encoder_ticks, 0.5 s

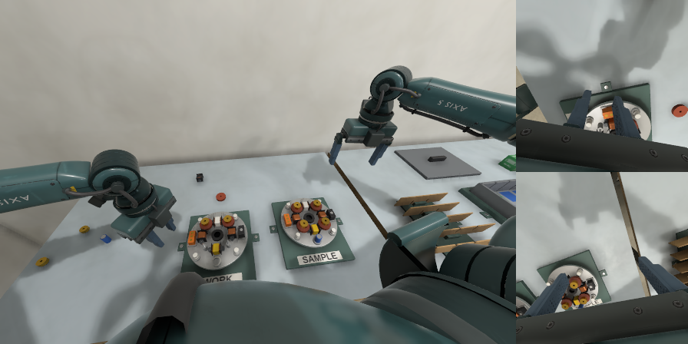R joints 125 84 -119 108 -84 94 -135, 380 -431 976, 1 1 -100, -36 -93 -1, 110. L joints 97 37 -104 116 -89 78 -50, 384 113 893, 0 -1 -100, 78 -63 0, 34. Torso joints 361. Base. Camera 107 -29 1295, 69 -26 -68, -35 -94 0
3472,3003,696,3280,1089,3120,511,110,3148,2467,859,3371,1031,2933,1474,34,361,0,0,2048

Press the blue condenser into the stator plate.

3471,3003,695,3280,1088,3118,511,110,3138,2621,831,3242,1033,2924,785,34,362,0,0,2048
